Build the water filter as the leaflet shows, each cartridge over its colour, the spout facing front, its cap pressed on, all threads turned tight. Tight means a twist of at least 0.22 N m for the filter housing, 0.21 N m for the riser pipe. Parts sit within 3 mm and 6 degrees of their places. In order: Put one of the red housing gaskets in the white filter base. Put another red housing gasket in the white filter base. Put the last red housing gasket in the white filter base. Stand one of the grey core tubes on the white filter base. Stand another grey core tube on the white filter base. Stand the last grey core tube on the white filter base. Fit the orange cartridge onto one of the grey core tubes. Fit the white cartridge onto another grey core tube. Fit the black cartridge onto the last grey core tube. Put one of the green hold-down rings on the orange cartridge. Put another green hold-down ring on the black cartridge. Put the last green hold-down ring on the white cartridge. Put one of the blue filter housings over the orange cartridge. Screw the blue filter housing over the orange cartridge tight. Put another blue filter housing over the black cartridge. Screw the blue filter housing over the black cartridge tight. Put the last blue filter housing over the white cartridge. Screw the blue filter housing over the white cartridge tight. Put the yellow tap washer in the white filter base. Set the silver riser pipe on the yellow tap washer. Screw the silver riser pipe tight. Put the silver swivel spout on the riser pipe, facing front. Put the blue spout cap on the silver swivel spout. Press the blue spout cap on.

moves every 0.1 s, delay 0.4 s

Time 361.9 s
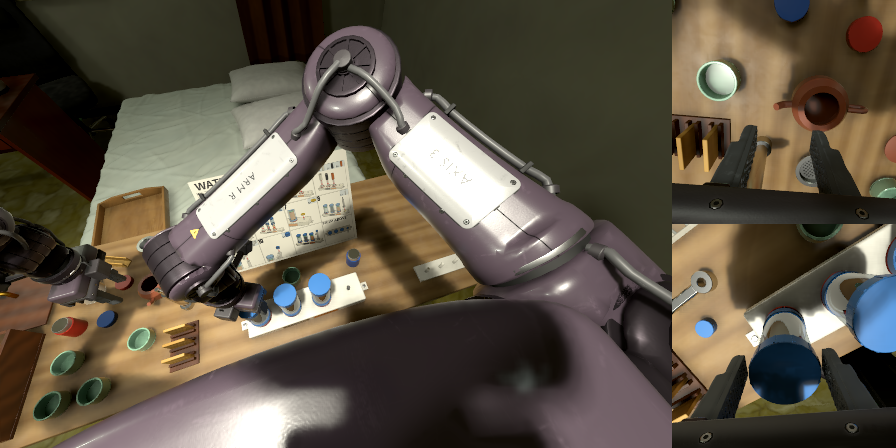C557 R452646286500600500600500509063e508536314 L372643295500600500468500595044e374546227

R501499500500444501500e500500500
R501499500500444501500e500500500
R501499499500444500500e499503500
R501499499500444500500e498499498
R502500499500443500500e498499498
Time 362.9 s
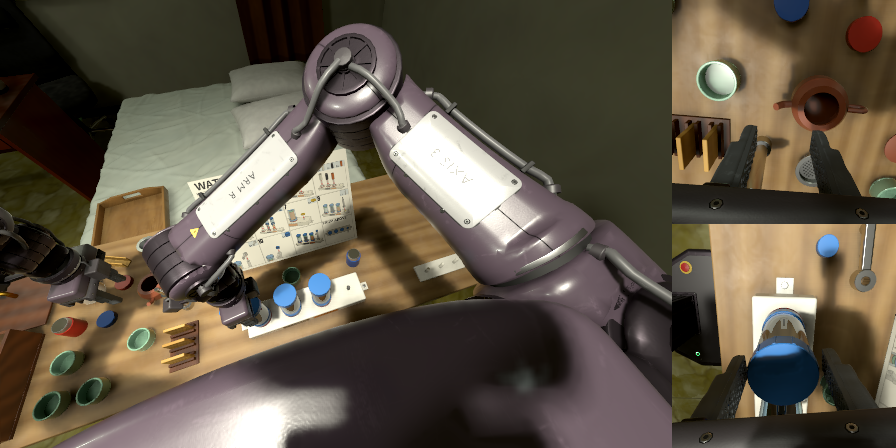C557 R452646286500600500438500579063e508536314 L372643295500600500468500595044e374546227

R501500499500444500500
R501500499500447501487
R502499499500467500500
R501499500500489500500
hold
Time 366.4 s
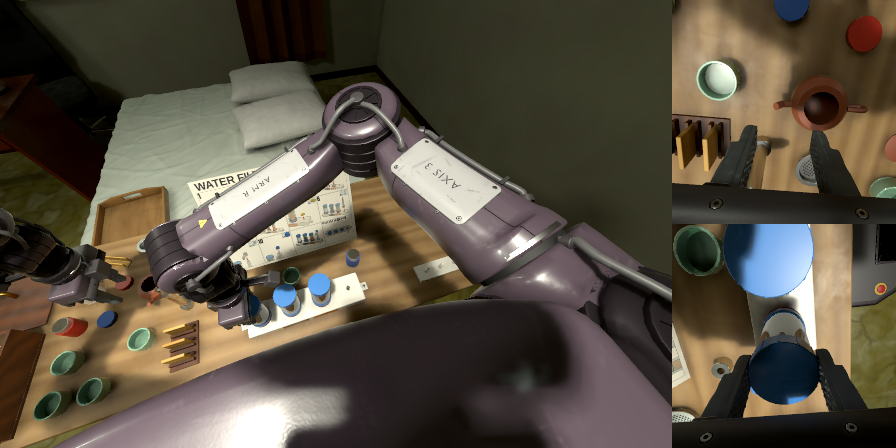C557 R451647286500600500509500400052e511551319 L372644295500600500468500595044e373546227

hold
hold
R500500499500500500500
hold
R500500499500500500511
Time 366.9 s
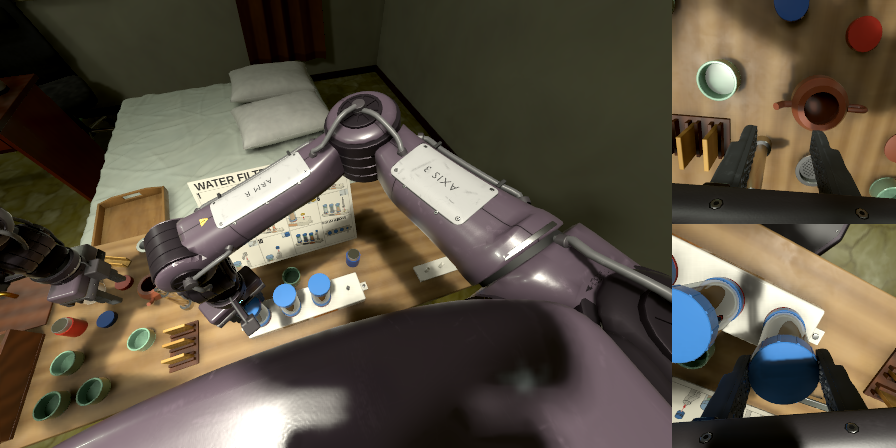C557 R451646286500600500432500427052e512553319 L371643295500600500468500595044e373546227

hold
hold
hold
hold
R502500499500499500500
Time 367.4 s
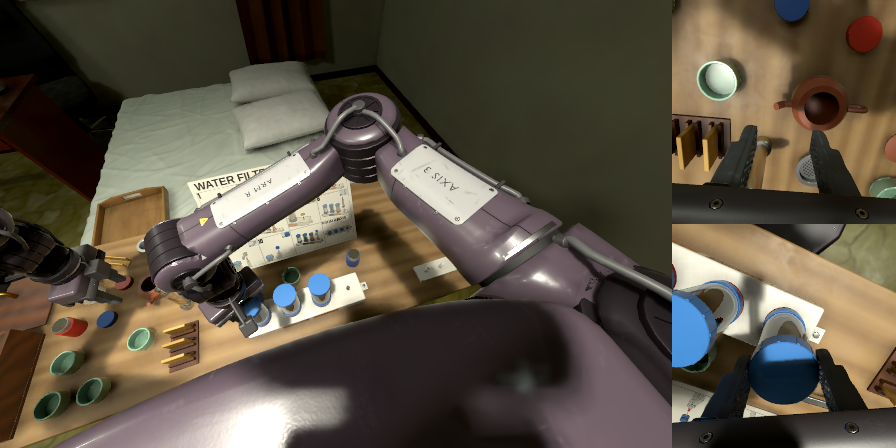C557 R451646286500600500432500427052e512553319 L371643295500600500468500595044e373546227

R503499499500496500500
R502499500500479500500e497492499
R502499500500461500500
R501499499500453500500
R501499499500451500500e494482495
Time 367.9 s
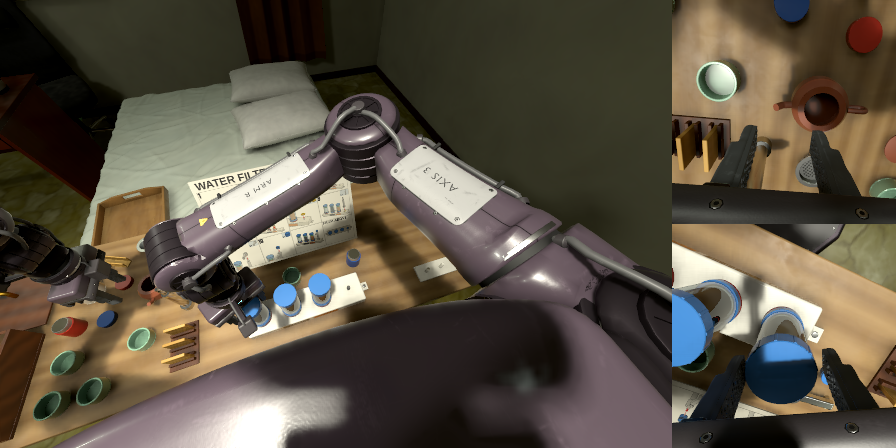C557 R452646286500600500432500426063e513553319 L372643295500600500468500595044e374546227

R502499499500451500500
R502499499500452500500
R502499499500452500500
R501499500500451500500e495483493
R501499500500451501500
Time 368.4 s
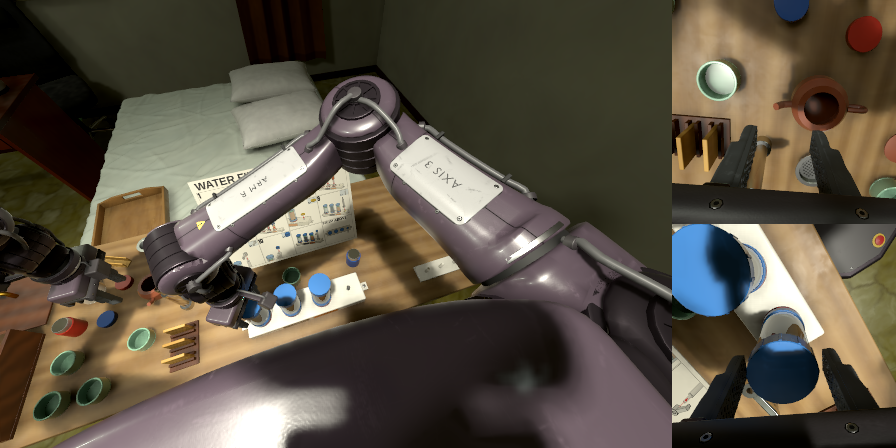C557 R452647286500600500502500400063e510545317 L372644295500600500468500595044e374546227

R501499499500455500487
R502499499500472500500
hold
hold
hold
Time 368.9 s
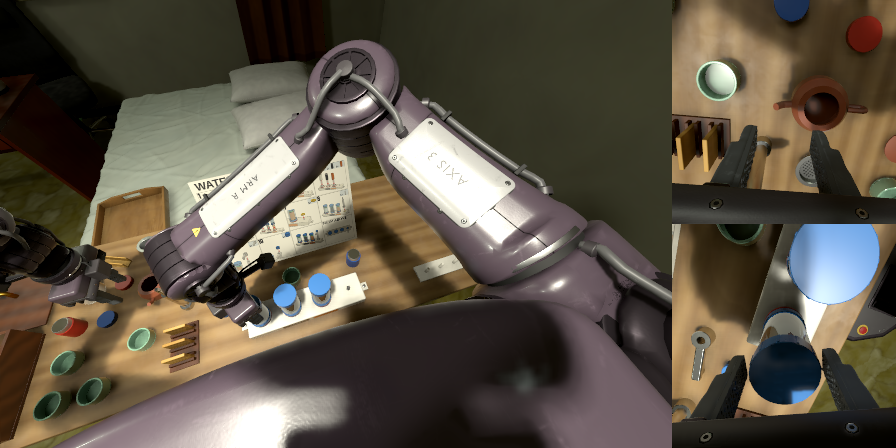C557 R452646286500600500581500441063e508537314 L372643295500600500468500595044e374546227

R501500499500500500495
hold
hold
R501500499500504500500
R501500499500521500500
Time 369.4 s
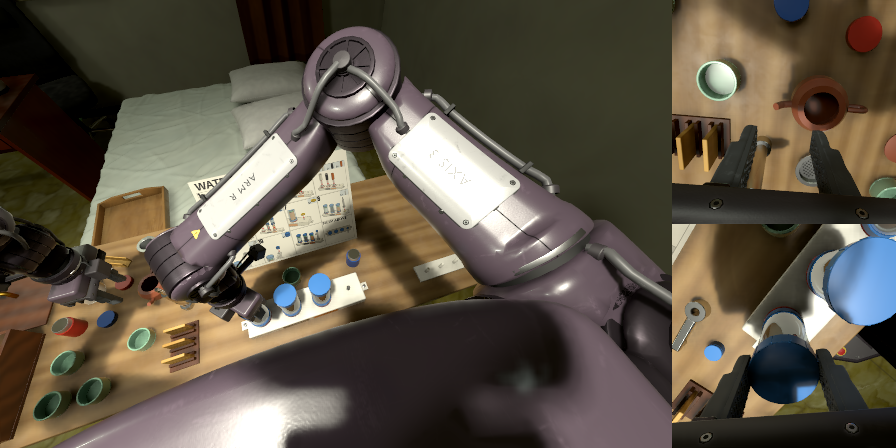C557 R452646286500600500589500455053e508536314 L372643295500600500468500595044e374546227

R501500499500539500500
R501500499500547500500
R501500499500548500500
R501500499500548500500
R501500499500548500500e503516504
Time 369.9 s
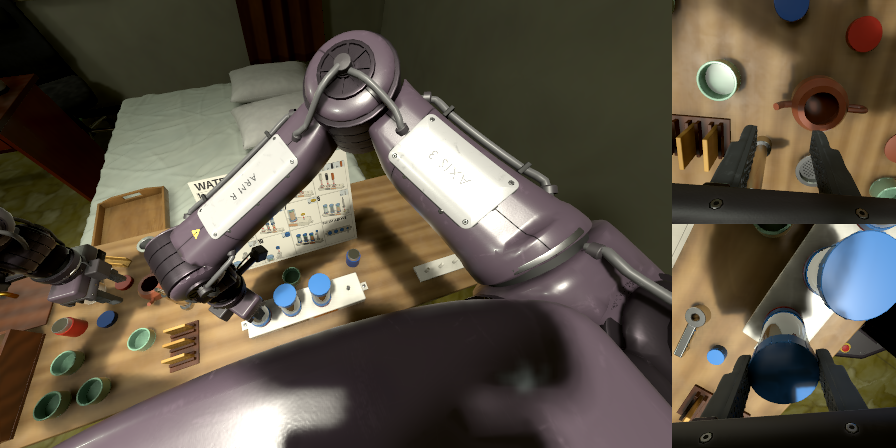C557 R452646286500600500578500437052e509539315 L372643295500600500468500595044e374546227

R501500499500549500500
R501500499500547500500
R502500499500533500500
R502500498500517500507
R502500498500509500504
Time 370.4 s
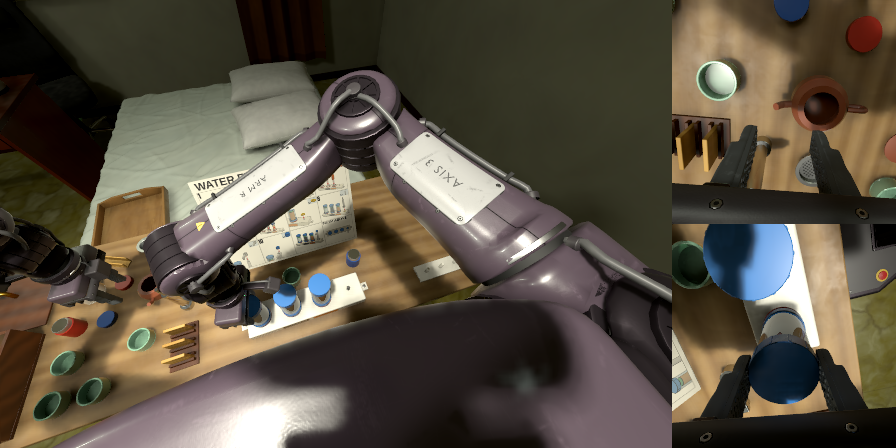C557 R451646286500600500500500400054e511549318 L372643295500600500468500595044e374546227

hold
hold
hold
hold
hold
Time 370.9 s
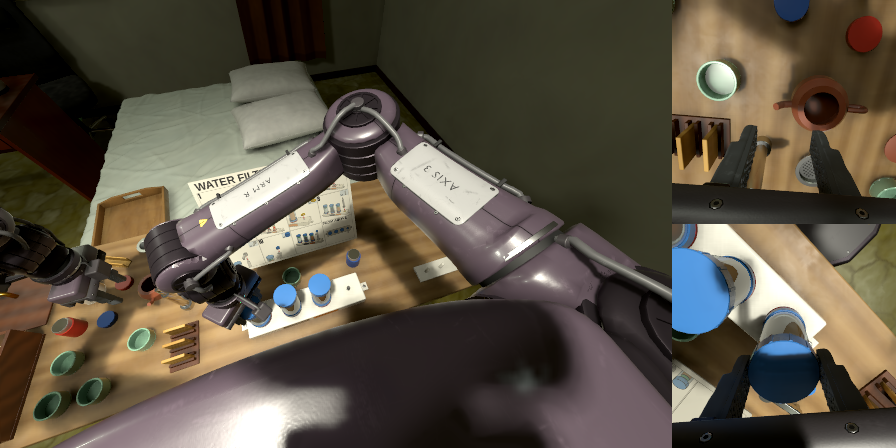C557 R452646286500600500460500408053e512552319 L372643295500600500468500595044e374546227

hold
R501500499500517500500
R501500499500531500500e500508500
R501500498500527501500
R501499498500515501500
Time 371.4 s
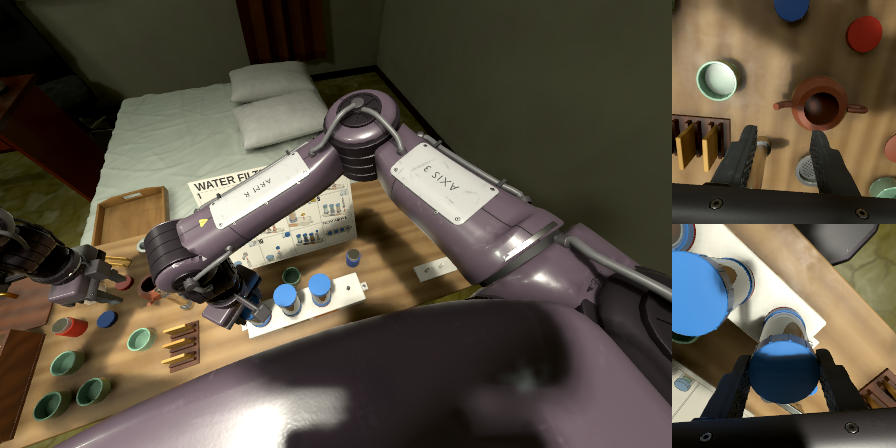C557 R452646286500600500459500409053e512552319 L372643295500600500468500595044e374546227

R501499498500508500500
hold
hold
R501499498500502500513
hold
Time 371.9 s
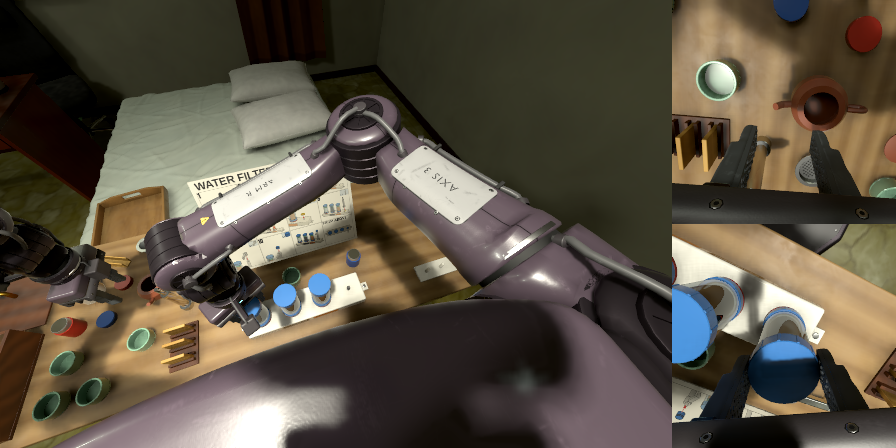C557 R452646286500600500433500426053e513554319 L372643295500600500468500595044e374545226

hold
hold
hold
hold
R502492500
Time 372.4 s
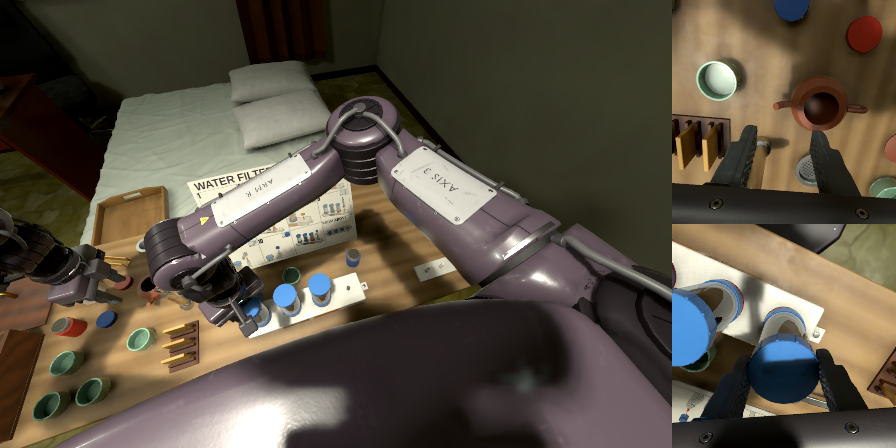C557 R452646286500600500432500427057e513554319 L372643295500600500468500595044e374546226

R502478500e500479500
R511470504500495500500e508461504
R529473510500486500500e523458510
R544481515500479500500e537470516
R551487517500476500500e545481518
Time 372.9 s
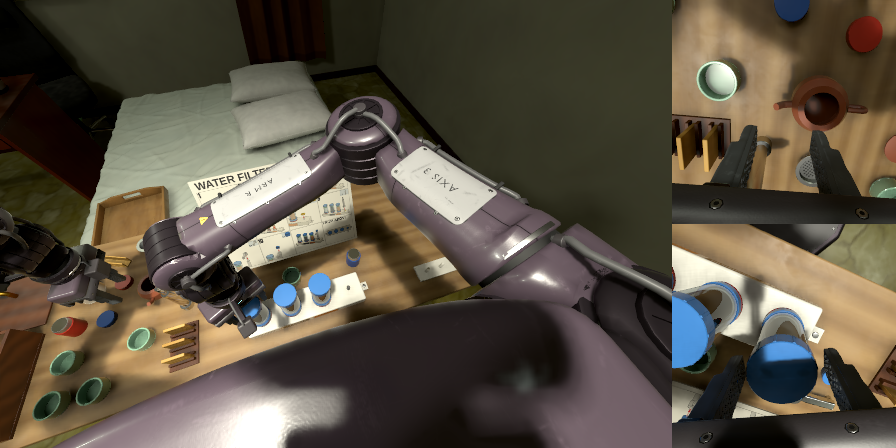C557 R452644286500600500431500428066e513551319 L372643295500600500468500595044e374545227

R552491519500480500500e548487516
R552493519500488500500e550490512
R552495518500492499500e552492509
R552496518500490499500e554494505
R552497518500487500500e557494500
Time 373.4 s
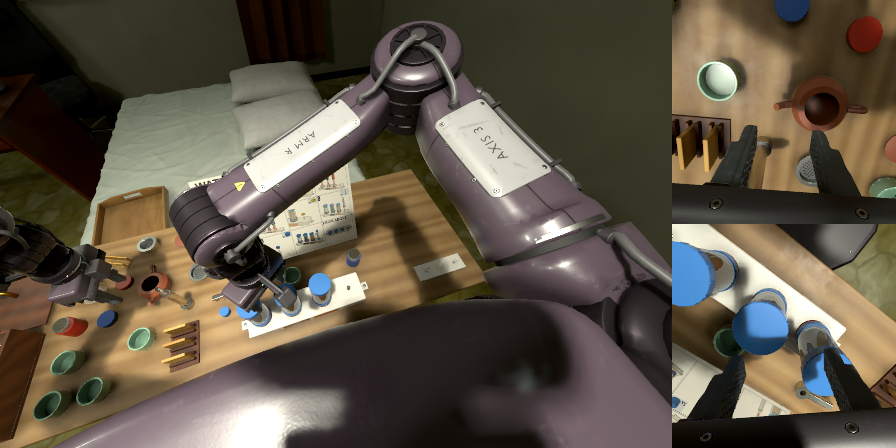C557 R471633293500600500457500410066e533536328 L372643295500600500468500595044e374545227

R553499519500485500500e559496495
R553500519500484499500e557497490
R553501519500483499500
R552502519500483500500
R552504519501483500500
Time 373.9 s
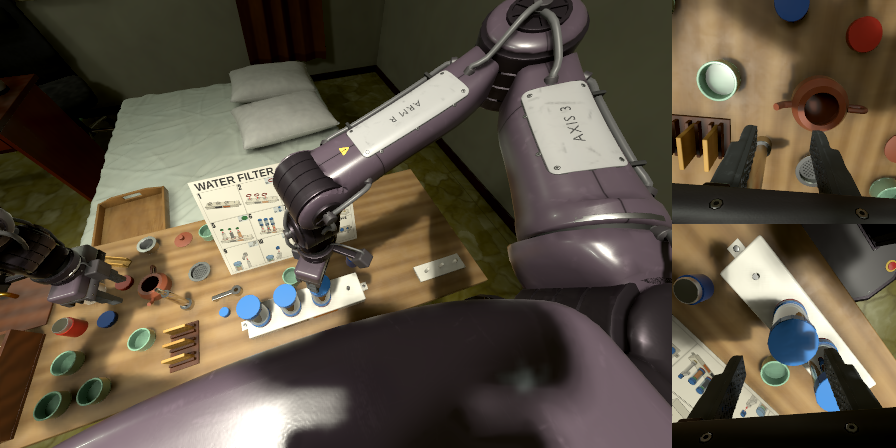C557 R499631304499600500478500403066e565532329 L371644295500600500468500595044e374546227

R553505519501483500500
R553506518500483499500
R548506516500484499500
R538505513500487500500
R525503509501492500500
